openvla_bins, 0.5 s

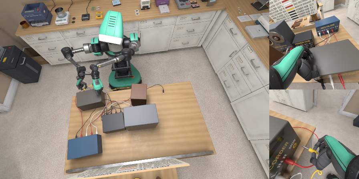R -507 -2 1225, 40 72 57, -92 34 21, 1, tips 18 35 106, 19 56 108, 7 46 62, -10 44 56, -22 42 51. L -341 19 1063, -26 52 82, -42 -82 39, 14, tips 17 -27 106, 17 -68 108, 6 -43 74, -10 -40 66, -22 -39 60. Base. Camera 1110, -5 -42 -90

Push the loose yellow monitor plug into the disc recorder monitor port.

128 128 128 128 128 128 0 128 128 128 128 128 128 128 128 128 128 128 128 128 128 128 123 138 136 127 128 128 37 128 128 128 128 128 128 128 128 128 128 128 128 128 128 128 128 128 128
